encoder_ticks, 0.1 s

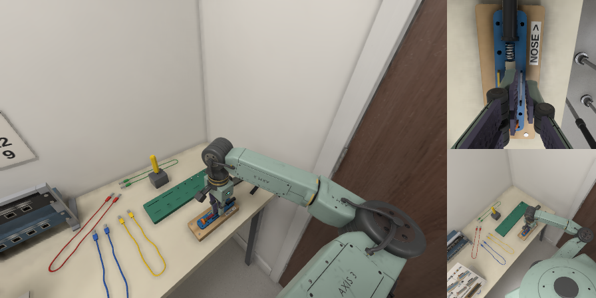R joints 82 93 -80 126 -82 96 -70, 591 -120 59, 1 0 -100, -90 -43 -1, 8. Torso joints 619. Base. Camera 241 -27 566, 79 -25 -57, -30 -95 0
2977,3103,1137,3485,1114,3139,1252,8,619,0,0,2048

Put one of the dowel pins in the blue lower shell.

2934,3129,1165,3443,1146,3155,1253,15,619,0,0,2048
